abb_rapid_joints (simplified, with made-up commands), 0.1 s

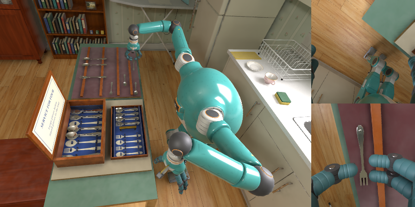R joints 122 119 -92 110 105 -89 21, 393 -490 77, 0 0 -100, 100 -9 0, 14, tips 0 -16 130, 12 15 131, -12 15 131. L joints 121 126 -68 120 -62 108 -28, 319 441 185, -1 0 -100, 57 -82 0, 126, tips 0 75 145, 12 -74 147, -12 -74 147. Torso joints 365. Base. Camera 487 722 914, -17 -66 -73, -98 15 10
T_ROB_R: MoveAbsJ [122.4,119.1,-92.3,109.7,104.8,-88.9,21.0], v10, fine, tool0;
T_ROB_R: g_MoveTo 13.7;
T_ROB_R: Set_thumb [0.0,-15.7,130.0];
T_ROB_R: Set_index [11.5,15.3,131.0];
T_ROB_R: Set_middle [-11.5,14.9,130.9];
T_ROB_L: MoveAbsJ [121.5,125.6,-67.5,119.6,-62.2,107.9,-28.2], v10, fine, tool0;
T_ROB_L: g_MoveTo 126.1;
T_ROB_L: Set_thumb [0.0,75.1,145.4];
T_ROB_L: Set_index [11.5,-74.0,146.6];
T_ROB_L: Set_middle [-11.5,-74.0,146.6];
Set_torso [365.4];
Set_base [0.0,0.0,0.0];

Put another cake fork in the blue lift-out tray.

T_ROB_R: MoveAbsJ [122.4,119.1,-92.3,109.6,104.8,-88.9,20.9], v40, fine, tool0;
T_ROB_R: g_MoveTo 13.9;
T_ROB_R: Set_thumb [0.0,-15.9,130.1];
T_ROB_R: Set_index [11.5,15.4,130.9];
T_ROB_R: Set_middle [-11.5,15.0,130.8];
T_ROB_L: MoveAbsJ [121.5,125.5,-67.5,119.6,-62.2,107.9,-28.1], v30, fine, tool0;
Set_base [-0.1,5.8,-0.2];
